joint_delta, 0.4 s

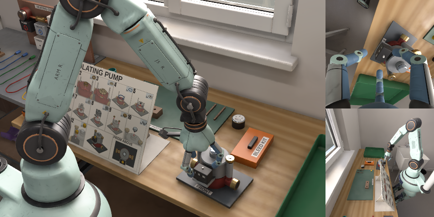R joints 49 15 129 19 29 -62, 246 -281 140, 9 -1 -100, 99 -7 9, 67, tips 0 -41 146, 36 21 147, -36 20 147. Torso joints 280. Base. Camera -443 -704 936, 63 50 -59, 57 -82 -7

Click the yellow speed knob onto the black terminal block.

R500493497494510507495t500506500i494497499m506497500 B500500500
